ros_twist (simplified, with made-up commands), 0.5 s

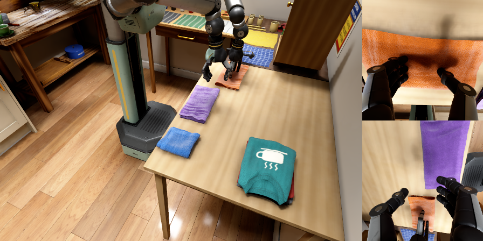R 552 -225 931, 16 0 -99, -99 0 -16, 60, tips 0 -40 145, 23 37 147, 0 38 146, -23 38 147. L 586 15 827, -1 -1 -100, -4 -100 1, 62, tips 0 41 145, 23 -39 147, 0 -39 147, -23 -39 146. Base. Camera 731 -1112 1508, -27 66 -70, 92 38 1

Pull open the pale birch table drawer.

right_twist: {linear: {x: 0.000, y: 0.000, z: 0.000}, angular: {x: 0.00, y: 0.00, z: 0.00}}
right_gripper: {position: 0.060}
right_thumb: {thumb_x: 0.000, thumb_y: 0.000, thumb_z: 0.000}
right_index: {index_x: 0.000, index_y: 0.000, index_z: 0.000}
right_middle: {middle_x: 0.000, middle_y: 0.000, middle_z: 0.000}
right_ring: {ring_x: 0.000, ring_y: 0.000, ring_z: 0.000}
left_twist: {linear: {x: 0.000, y: 0.000, z: -0.012}, angular: {x: 0.00, y: 0.00, z: 0.00}}
left_gripper: {position: 0.062}
left_thumb: {thumb_x: 0.000, thumb_y: 0.000, thumb_z: 0.000}
left_index: {index_x: 0.000, index_y: 0.000, index_z: 0.000}
left_middle: {middle_x: 0.000, middle_y: 0.000, middle_z: 0.000}
left_ring: {ring_x: 0.000, ring_y: 0.000, ring_z: 0.000}
cmd_vel: {linear: {x: 0.000, y: 0.000}, angular: {z: 0.000}}
